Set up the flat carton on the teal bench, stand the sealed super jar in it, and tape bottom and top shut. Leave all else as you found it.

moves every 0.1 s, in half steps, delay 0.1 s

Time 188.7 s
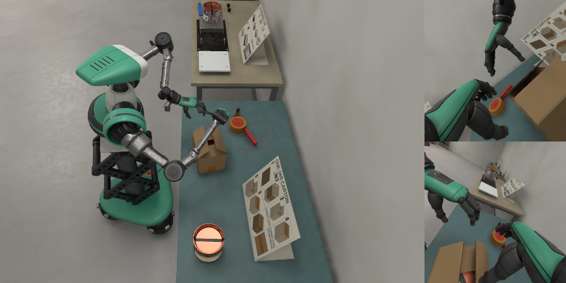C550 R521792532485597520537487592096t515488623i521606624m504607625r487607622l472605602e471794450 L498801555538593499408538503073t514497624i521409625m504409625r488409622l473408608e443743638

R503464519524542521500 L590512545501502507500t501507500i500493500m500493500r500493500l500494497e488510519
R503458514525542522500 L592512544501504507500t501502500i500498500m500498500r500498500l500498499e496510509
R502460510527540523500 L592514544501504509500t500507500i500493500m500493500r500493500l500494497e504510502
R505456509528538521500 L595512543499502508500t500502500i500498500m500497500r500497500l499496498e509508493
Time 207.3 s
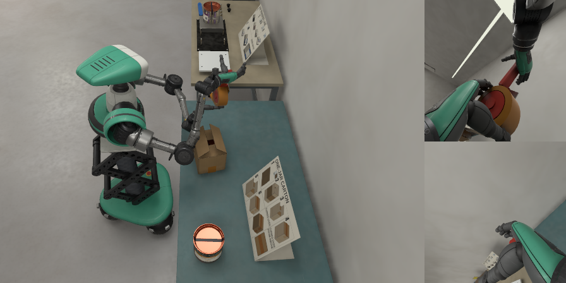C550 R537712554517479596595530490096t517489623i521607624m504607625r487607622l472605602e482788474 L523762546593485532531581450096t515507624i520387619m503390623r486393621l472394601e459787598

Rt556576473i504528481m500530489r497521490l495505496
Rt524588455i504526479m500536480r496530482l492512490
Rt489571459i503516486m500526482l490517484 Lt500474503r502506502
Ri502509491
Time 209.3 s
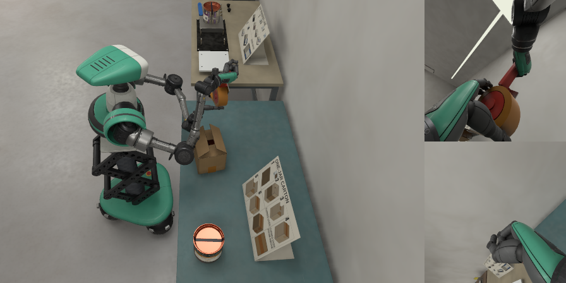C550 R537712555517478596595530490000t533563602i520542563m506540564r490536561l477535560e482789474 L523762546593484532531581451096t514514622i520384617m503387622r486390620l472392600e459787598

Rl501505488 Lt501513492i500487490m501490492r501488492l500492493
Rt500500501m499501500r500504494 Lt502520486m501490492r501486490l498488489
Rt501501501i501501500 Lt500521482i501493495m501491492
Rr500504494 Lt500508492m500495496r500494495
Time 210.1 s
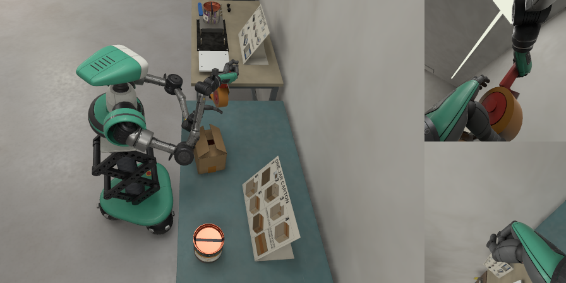C550 R537713554517478596595529490000t535565602i521542563m505541564r490536561l477535560e481789474 L523761546594484532531581451096t515534609i521370607m504374612r487373608l471381590e459787598

Rm501500499l500507486 Li500503503
Rt499502499l500507486 Li500503503
Ri500499500r500506492 L486500496
L455500489e489530500
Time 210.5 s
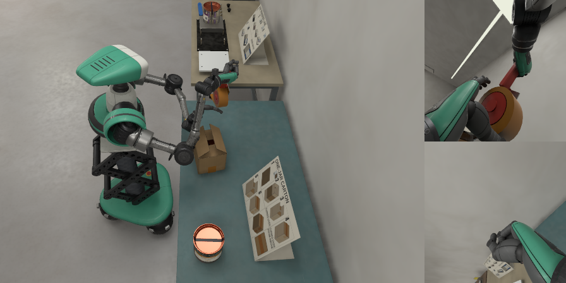C550 R537713554517478596595529490000t535565602i521542563m506541564r490537561l477535559e481789474 L522762545594484532531581451096t515533609i521373610m504374612r487373608l470378587e459787598

Rr500507492 L428498485e480552500
Rl501507485 L420498483e477556497
L431496488e481542494
Rr499507492 L461498494e489522495
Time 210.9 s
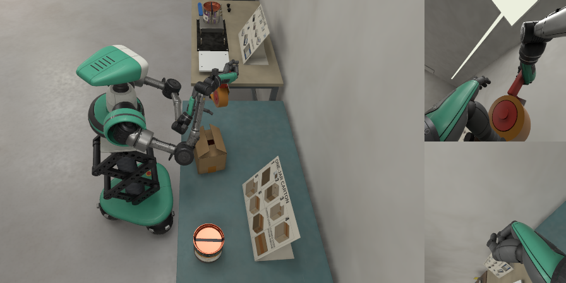C550 R537712554517478596595529490000t535565602i521542564m506541564r491537561l478535559e481789474 L507761542594485531530582451096t515533609i521374611m504374612r487373608l470378587e454797598

Ri499500499
hold
Rm499500500l500506485
hold
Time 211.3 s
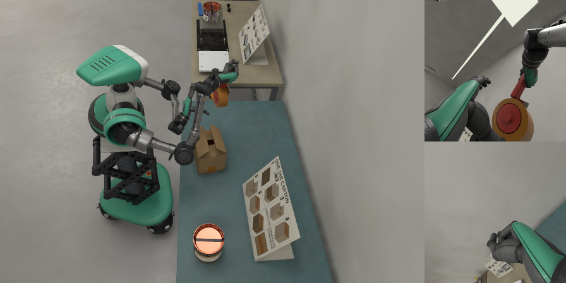C550 R537713554517478596595529490000t535566602i520542563m505540564r490537560l478535559e481789474 L506762542594484532530582451096t515533609i521374611m504374612r487373608l470378587e454798598

Rr499507491 L498498499
Rt499501499 L499498497
L499498497
Ri501500500m501499500l500506485
Rr500507491
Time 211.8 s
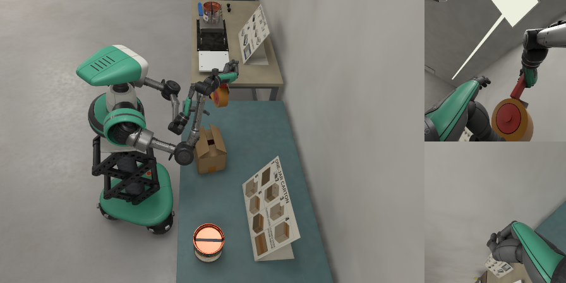C550 R537713554517478596595529490000t535566601i521542563m506540564r490537560l477535559e481789474 L506761542594484531530582451096t515533609i521374611m504374612r487373608l470378587e454798597

hold
R499498497m500500499
R498506464502500501500
R498516423506502502500m500501499
R498522399506502502500 L499502497
R497522394506502501500e464532432 L497504497t500498501i500503502m500502501r500502501l501502502e493514497
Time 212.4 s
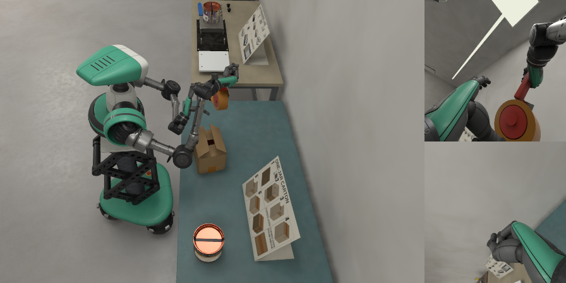C550 R537715544518475595595530490000t535566601i521542563m506540564r490537560l477535559e477795466 L506761542594484531530582451096t515533609i521374611m504374612r487373608l470378587e454798598

R498522397506502501500 L497512497499504517500t500497502i500502501m500501500r500504503l501503503e478536499
R499522400506502501500 L499520497501510538500t500493505i500505503m500502501r500506505l501505505e464556502
R498522399506504501500m500501500 L498524499501514548500t500497503i500504503m500503503r500502502l501502502e454564500
R498522397506504502500l500506485 L498528499500516550500t500496503i500504503m500505505r500504504l501503503e459554495
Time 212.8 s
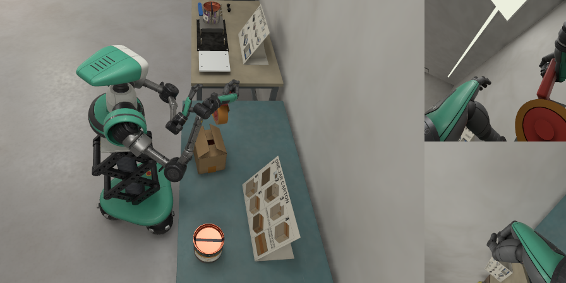C550 R537720521520471593595530489000t535566601i521542563m506540564r490537560l477534559e467802453 L507766541596502527512586450096t515529613i521377613m504375612r487378611l471382591e447808597

R499522395506502502500i499500500 L500530496501516548500t500494504i500504503r500505504l500503503
R501522396506502501500 L502532494503516549500t500492505i500505504m500506504l500505504
R500524398506502501500m499500500 L504532495502516551500t500492505i500507505m500506504r500506504l500504504
R500522398508502501500 L503530497502514551500t500494504m500507505r500506504l500505504e499504493
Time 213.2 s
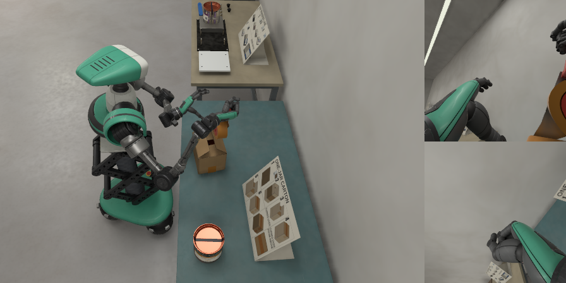C550 R537726496522466591594531488000t535566601i520542563m505541564r490537560l477534559e458807446 L507775539590542514469582452096t515520619i521384618m504383619r487383616l472387596e442814596

R500522398508502501500 L503532497503514549500t500494503i500505503r500506503l500504503e514484502
R500524398508502501500 L504532495500516550500t500495503i500506504m500506504r500506503l500506504e525472508
R501524396508504501500i501500500 L507532494500516550500t500493503m500506503r500506503l500505504e527466507
R502524399506504502500t499500500 L507532494502514551500i500507503m500507502r500506502l500506504e527466507
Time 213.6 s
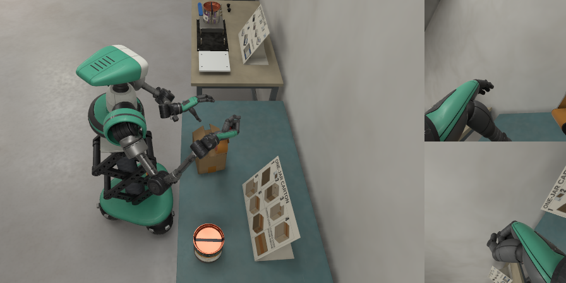C550 R537731476524461589594532488000t535566601i520542563m505540564r490537560l477534559e451812444 L507782538572569506439567457096t515515622i521389622m504389623r487390620l472392600e446810597

R501530407506502502500m501500500 L507534494502514551500t500494502i500507503m500506502r500505501e525464507
R500542419508502501500 L507534494501516553500t500495501i500507502m500506501r500506500l500504503e524464506
R501560442510502502500 L506534496501516553500t500495501i500509501m500506500r500506500l500506503e524464506
R502576460510500502500m500500499 L509534495502516551500t500495500i500506500m500506500r500506500e524462506
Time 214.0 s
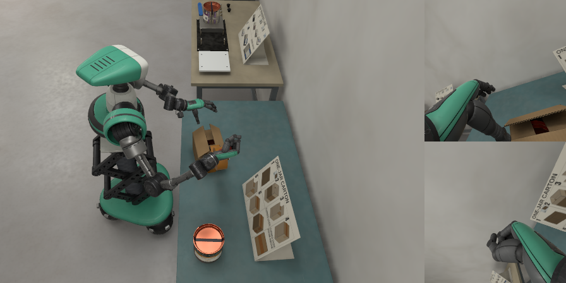C550 R537739457526457586594533488000t535565602i521542563m506540564r490537560l477534559e448815445 L508791537542591501414540466095t515507624i521399625m504397626r487398621l472397603e452802598

R504590476509500504500 L509536495502516551500t500495500i500504500m500505500r500506500l501504502e522462505
R504598486507500503500 L509540495500516550500t500496500i500504500m500505500r500506500l500503501e519462506
R502604490509500504500t500501500 L504556495500512537500t500496500i500505500m500505500r500506500l500502501e512470518
R501602492510500502500 L503574497500506520500t500496500m500505500r500506500l500503501e503480534
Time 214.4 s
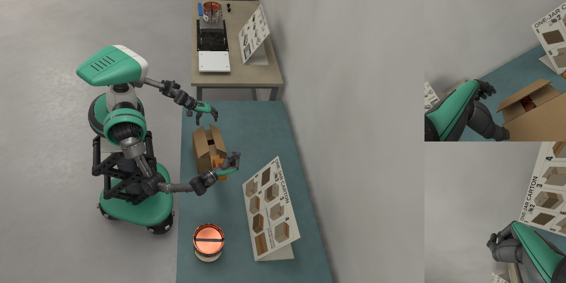C550 R538759452527452583593535490000t535565602i521542563m506540564r490537560l477534559e441824453 L509800535506600500403506477082t515502624i521406626m504404625r487405621l473406607e455794601

R500568496 L500574500501502509500t500496500i500504500m500505500r500506500l500504501e500488535
R500524500 L499560502t500496500i500505500m500505500r500506500l500505501e498494530
R499500502i499500500 L497552501t500496500i500505500m500505500r500505500l500504501e499496523
R499496502501500503500 L497550501t500499500i500499500m499500500e498494521
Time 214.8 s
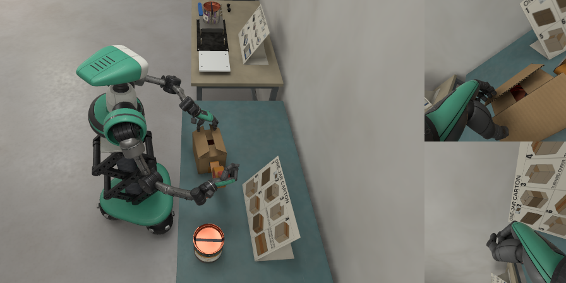C550 R538771451527449582593535491000t535565602i521542563m505540564r490537560l477534559e439826457 L509816535500600500402500479070t515496624i521413625m504411625r488414621l473412609e455792607

L497538501t501492500i500504500m500502500e498496514
Rt499502499r499506491 Lt501491500i500505500m500502500
Lt501490500i500507500
Lt501488500i500506500m500504500
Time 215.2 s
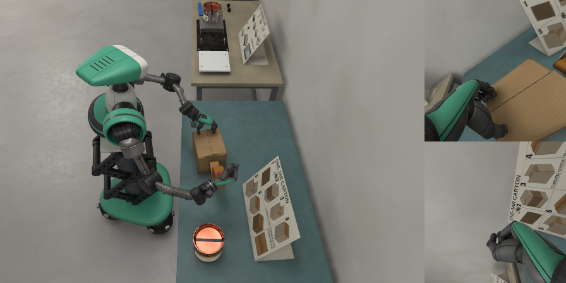C550 R538771451528449581593536491000t535565602i520542564m505540564r490537560l477534559e439826457 L508819535500600500402500479066t515494624i521415625m504412625r488415621l473413609e455791608

Rt499501499i501500500 Lt501487500i500507500m500505500
Lt501486499i500507500m500505500
Rr500507491 Lt501486499i500507500m500505500
Lt501488499
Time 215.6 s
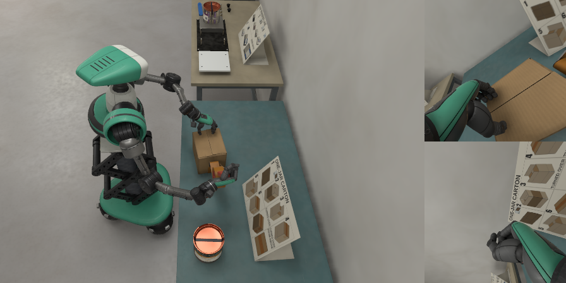C550 R538771451528449582593536491000t535566602i521542564m505540564r490537560l477534559e439826457 L509819535500600500402500479052t515485624i521418625m504417625r488415621l473413609e455791608

R498496504 Lt500497500i500503500m500501500
R495496517 Lt500503500i500501500m500498500
R491496531 Lt500506501i500499500
R491496537 Lt500507501
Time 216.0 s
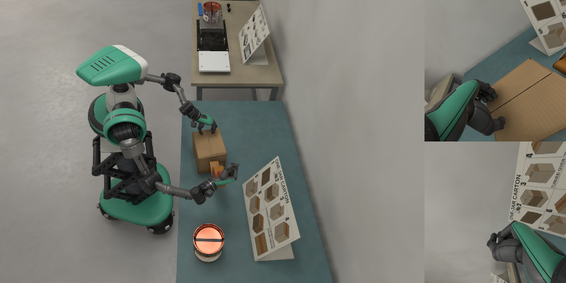C550 R537771453528449582593536491000t535566602i521542564m505540564r490537560l477534559e438828458 L509820535500600500402500479046t516480624i521419625m504418625r488415621l473413609e455791608

R491496535 Lt500508501i500498500m500499501
R491496535m500501500
R493494536t499500499 Lt500507500i500497500m500499500
R496484529506500502500l501507485
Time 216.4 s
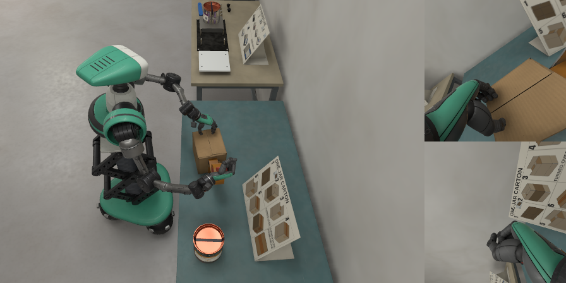C550 R535771460527451583593535490000t535566602i521542564m505540565r490537561l477534559e435829460 L509820535500600500402500479051t515484624i521418625m504418625r488415621l473413609e455791608

R498472519i499500499m500500499r501506490
R500466511507502503500 Lt501503500
R501466509507502503500t499501500e511498505
R499464508i500501499
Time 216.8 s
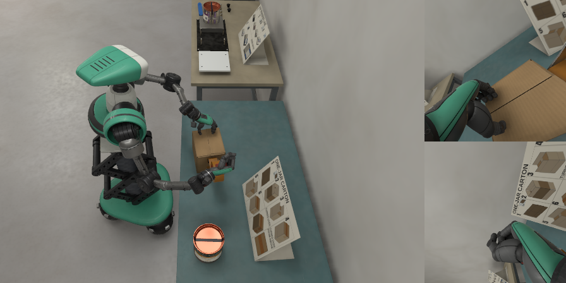C550 R535766463527454584593534489000t535565601i520541564m505540565r490537561l477534559e437828459 L509820535500600500402500479055t514487624i520417625m504417625r488415621l473413609e455791609

R498464510
R500466511507502503500t499501500m500501498
R500466511507502503500
R497466516504502502500
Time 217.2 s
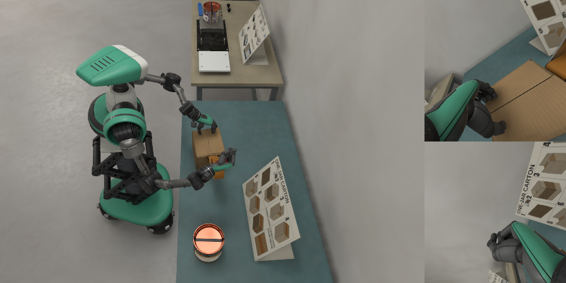C550 R535759464527455585593534489000t534565602i520542564m505540564r490537560l477534559e440826456 L509820535500600500402500479056t514488624i520417625m504417625r488415621l473413609e455791609

R496470524497502501500
R495472526492502499500
R493472525488500497500 Lt501502500
R494470524487500499500i501500499m500500499
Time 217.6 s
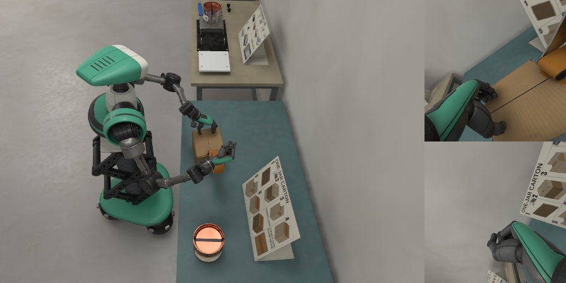C550 R534754469527459587594532486000t534566602i520542563m505540564r491536560l477534559e441824454 L509820535500600500402500479056t514488624i521417625m504417625r488415621l473413609e455791609

R496470524487500499500
R495474526486500498500r500507491
R495478528486500498500
R493482532486500498500
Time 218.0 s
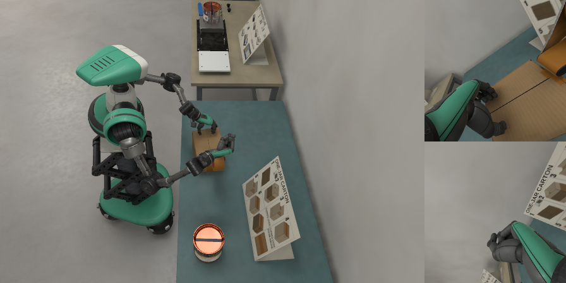C550 R533748474526468591594528483000t534566602i521542563m505540564r491536560l477534559e443821451 L509820535500600500402500479056t514488624i521417625m504417625r488415621l473413609e455791609

R492486534486500498500
R492488534486500498500t500500501
R492490534487500499500i499500500
R492490534487500499500r499507491
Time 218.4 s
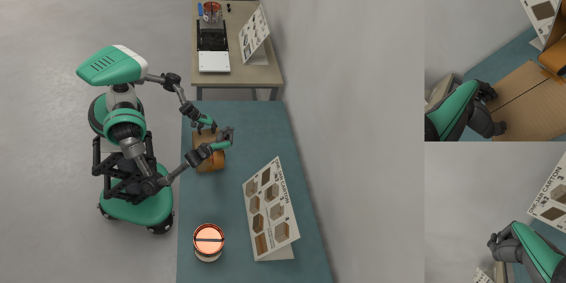C550 R531746481525477594595525481000t535565602i521542563m505540564r491537560l477534559e444820448 L509820535500600500402500479056t514488624i521417625m504417625r488415621l473413609e455791608

R493490536486500498500t499500499m500501500
R493490536486500498500
R492490534486500498500t499501499
R492490534486500498500
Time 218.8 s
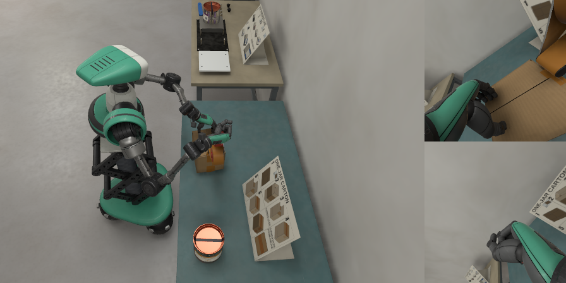C550 R530745489525485596595521478000t534565602i520542563m505541564r490536560l477534559e446817446 L509820535500600500402500479056t514488624i521417625m504417625r488415621l473413609e455791608

R492490534486500496500
R492496534486500496500m500500499r500507492
R492504534487500499500
R492508534487500499500i501500500
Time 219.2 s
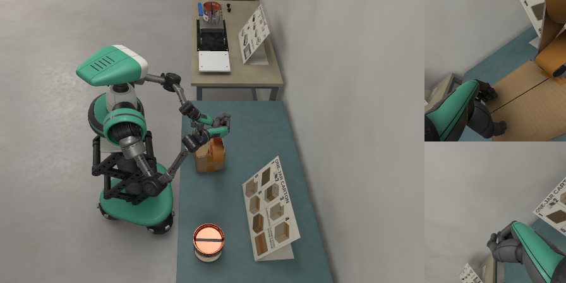C550 R528744497525493597596516477000t534565602i520542563m505541564r490537560l477534559e447815445 L509820535500600500402500479056t514488624i521417625m504417625r488415621l473413609e455791608

R492508534487500499500
R495510533487500499500
R492510534486500498500t500501499
R492510534486500498500
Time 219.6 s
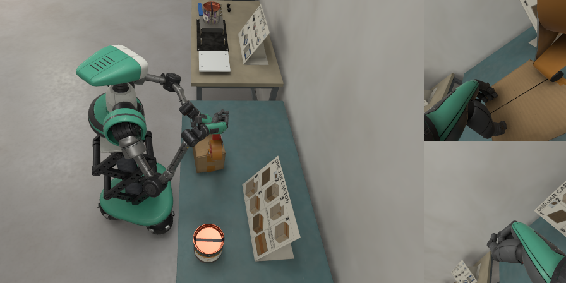C550 R527747504525501597596513475000t534565602i521542564m505540564r490537560l477534559e447814444 L509820535500600500402500479056t514488624i521417625m504417625r488415621l473413609e455791608

R493510532487500499500m500499500
R492510534487500499500l500507485
R492508534487500499500i499500500r499507491
R493510536487500499500
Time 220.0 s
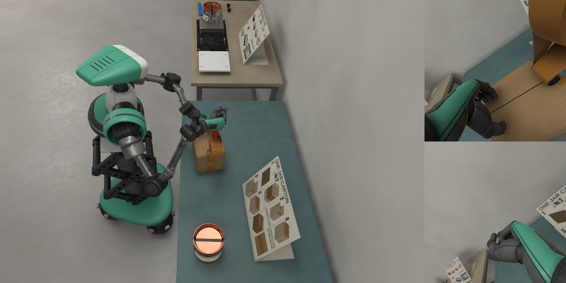C550 R524749512525510596596509474000t535565602i521542564m505540564r491537560l478534559e449813443 L509820535500600500402500479057t515488624i521417625m504416625r488415621l473413609e455791608

R494510539490500498500m500501500
R493510541490500498500
R493510543492500499500
R493510543492500499500
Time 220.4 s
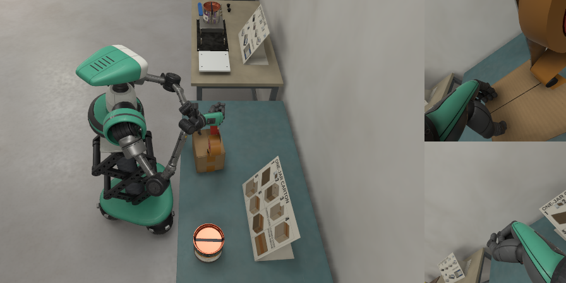C550 R523750519525517595596505474000t535565602i520542564m505540564r490537560l477534559e453810444 L508820535500600500402500479057t515488624i521417625m504416625r488415621l473413609e455791608

R493510543494500499500t499500500l499507486
R493510543496500500500i501500500
R493510543496500498500
R493512543496500498500
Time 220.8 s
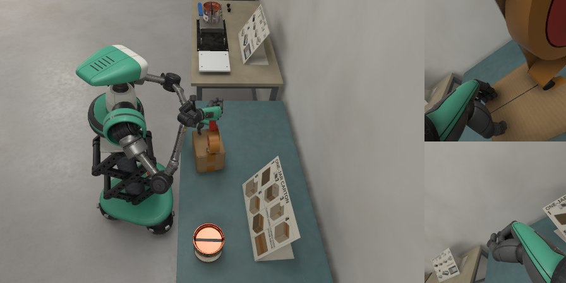C550 R521751529525525593596501474000t535565602i521542564m505540564r490537560l477534559e457807446 L508820535500600500402500479057t515488624i521417625m504416625r488415621l473413609e455791608

R493510541496500498500
R497508527
Ri500500499l500507486
Rm500500499
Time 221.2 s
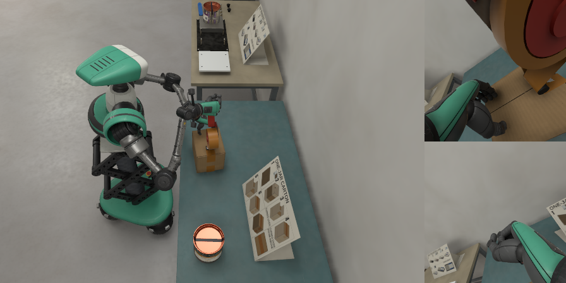C550 R520752534526529592596499473000t535565602i521542564m505540564r490537560l477534559e460806448 L508820535500600500402500479057t515488624i521417625m504416625r488415621l473413609e455791608

Rt499501499
Ri499500500 L500500500
L497474503500504500500e503484508
L489450506499508497500e509460519
L475456498500516489500t500502500i500499500m500499500e504466526
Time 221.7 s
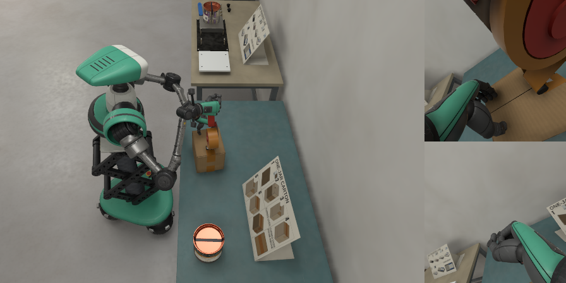C550 R520752534525529592596500474000t535565601i520542564m505540564r490537560l477534559e460806448 L508816536500600500402500481058t515489624i521417625m504416625r488415621l473413609e456787611

Rt500501500 L463480484500522480500t500501500m500500501r500501500l500501500e496492524
Rl500507485 L456498477498524473500e491506522
L454506476498524473500
Ri501500500 L453508473498524473500
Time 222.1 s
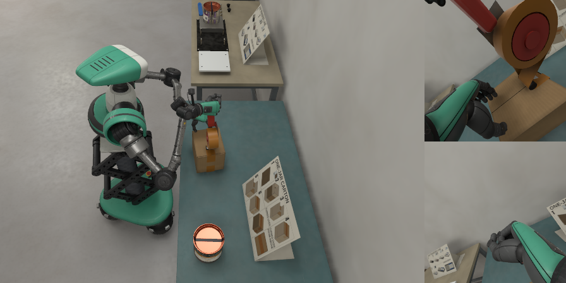C550 R520752534525529592596500474000t535565602i520542564m505540564r490537560l477534558e460806448 L500812532516599498401516496060t515490624i521416625m504416626r488416621l473414609e455787616

L453508473498524473500t500499500i500501500
L453508473498524473500
L456510477498524473500
Ri500500499l501507485 L459516478499522476500e494504513
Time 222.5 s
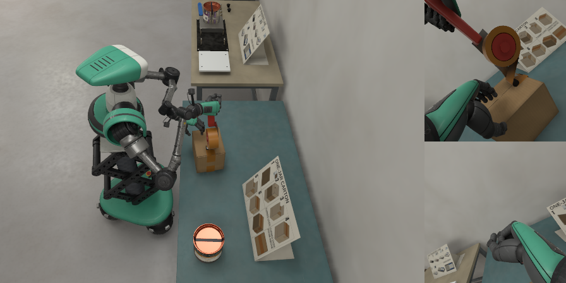C550 R520752534525529592596500474000t535565602i521542564m505540564r490537560l477534558e460806448 L491814526535593493408536513059t515490624i521416625m504416626r488416621l473414609e453790619

Rm500501500 L467522481498518480500e496504509
L481534490498510488500e493510506
L493544495
L499552497
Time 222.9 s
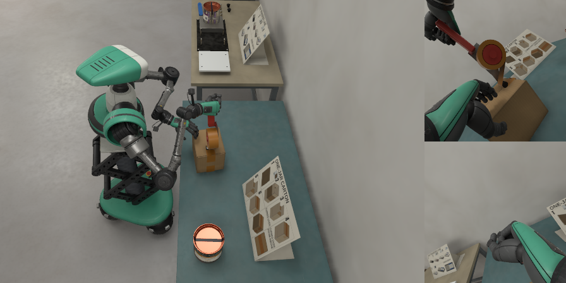C550 R520752534525529592596500474000t535565602i521542563m505541564r490537560l478534558e460806448 L486820523546588488415547522058t515490624i521417625m504416626r488416621l473414609e451792620

R500506504504500500500i499500500l500507486 L500552500
R498510521501502498500 L500532500
R494514539498502499500m501500499 Lm500503500
R497518549496500500500 Li500503500m500506501
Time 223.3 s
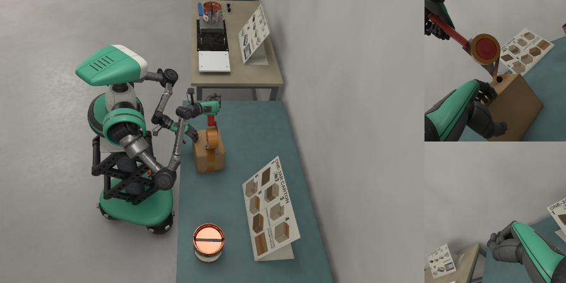C550 R519753536527530592596498473000t535565602i520542564m505541564r490537560l478534558e462806450 L485825523548587487416550522062t515490624i521414625m504411625r488416621l473414609e450795620

R498520551496500500500l500507486 Lm500508501
R496520550496502498500m500500499 Li500504500m500509501
R494518550498502499500t499501499 Li500505500m500509501
R494518550500502500500i501500499m499500499 Lm500510501
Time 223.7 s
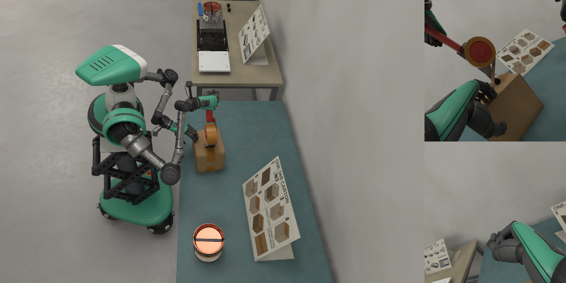C550 R517756546528539588596494473000t535565602i520542564m506540564r490537560l477534558e468804457 L485825523548587487416550522062t515489624i521414625m504412624r488416621l473414609e450795620

R494518550501502498500l500507486 Li501506500m500511501
R494518550501500498500t499500500 Lm500512501
R496518550500500500500e510504533 Lm501512501
R496518550500502500500e511502535 L504520502i500505500m501513501
